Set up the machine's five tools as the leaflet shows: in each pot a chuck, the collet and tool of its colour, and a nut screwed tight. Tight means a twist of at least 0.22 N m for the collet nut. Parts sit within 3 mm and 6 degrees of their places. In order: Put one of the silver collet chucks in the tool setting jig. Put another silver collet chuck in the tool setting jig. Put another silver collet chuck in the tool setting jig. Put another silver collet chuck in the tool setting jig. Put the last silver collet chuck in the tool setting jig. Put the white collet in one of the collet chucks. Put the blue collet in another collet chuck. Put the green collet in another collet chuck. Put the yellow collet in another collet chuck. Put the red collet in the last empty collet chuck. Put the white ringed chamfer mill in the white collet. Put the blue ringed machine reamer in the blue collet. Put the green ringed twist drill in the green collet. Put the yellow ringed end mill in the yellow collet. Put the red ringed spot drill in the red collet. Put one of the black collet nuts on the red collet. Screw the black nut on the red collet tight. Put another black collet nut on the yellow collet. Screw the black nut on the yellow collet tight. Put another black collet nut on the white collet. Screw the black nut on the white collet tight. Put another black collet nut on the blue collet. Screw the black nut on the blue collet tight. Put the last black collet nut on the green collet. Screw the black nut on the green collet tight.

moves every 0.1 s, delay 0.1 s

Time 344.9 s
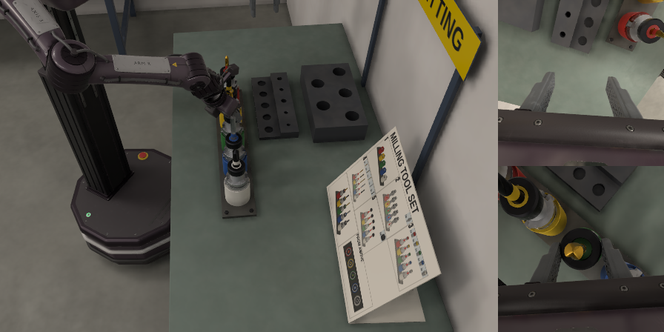C551 R485757507533589532570500428049e398668452 L510718582500600500406500467065e472628642

R499499500500543500500
R499499500500543500500
R499499500500543500500
R499499500500543499500e504520523
R499499500501543499500
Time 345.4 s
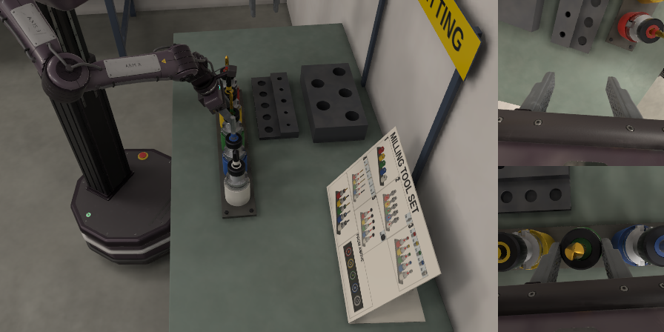C551 R485757507546589498497499400049e396678459 L510718582500600500406500467065e472628642

R499499500501543499500
R499499500501543499500
R499499500501543499500
R499499500501543499510
R499499500500543499500
